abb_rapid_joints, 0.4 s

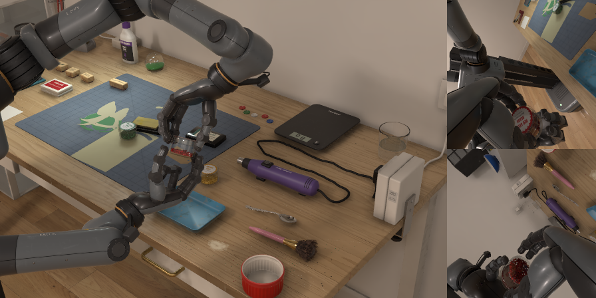R joints 73 13 -83 65 -125 -38 12, 498 301 1023, -4 56 83, 27 80 -54, 65, tips 17 6 124, 27 87 124, 6 88 125, -13 40 67. L joints 112 82 -110 80 157 -110 -162, 493 325 1050, 10 -51 -85, 99 15 3, 47, tips 16 -16 123, 26 -78 125, 6 -80 125, -15 -72 121. Torso joints 577. Camera 1287 -421 1710, -58 62 -53, 75 66 -3
T_ROB_R: MoveAbsJ [72.5,12.8,-83.0,64.9,-125.4,-38.5,12.2], vmax, fine, tool0;
T_ROB_R: g_MoveTo 65.0;
T_ROB_R: Set_thumb [17.0,5.8,123.7];
T_ROB_R: Set_index [27.2,86.5,124.3];
T_ROB_R: Set_middle [5.6,88.1,124.6];
T_ROB_R: Set_ring [-13.1,40.1,66.5];
T_ROB_L: MoveAbsJ [112.5,81.8,-109.7,80.4,156.5,-110.4,-161.5], vmax, fine, tool0;
T_ROB_L: g_MoveTo 46.9;
T_ROB_L: Set_thumb [16.3,-15.6,123.5];
T_ROB_L: Set_index [26.4,-78.5,124.8];
T_ROB_L: Set_middle [5.6,-79.5,124.9];
T_ROB_L: Set_ring [-14.8,-71.5,121.0];
Set_torso [577.1];

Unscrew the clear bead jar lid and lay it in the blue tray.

T_ROB_R: MoveAbsJ [72.4,12.5,-82.8,65.0,-125.3,-38.2,11.8], vmax, fine, tool0;
T_ROB_R: g_MoveTo 52.1;
T_ROB_R: Set_thumb [17.0,11.9,123.6];
T_ROB_R: Set_index [26.0,78.8,124.3];
T_ROB_R: Set_middle [5.6,80.8,124.7];
T_ROB_R: Set_ring [-13.1,40.2,66.6];
T_ROB_L: g_MoveTo 32.1;
T_ROB_L: Set_thumb [21.7,-57.5,109.5];
T_ROB_L: Set_index [24.4,-52.5,118.7];
T_ROB_L: Set_middle [5.6,-62.6,120.7];
T_ROB_L: Set_ring [-15.0,-71.5,121.0];
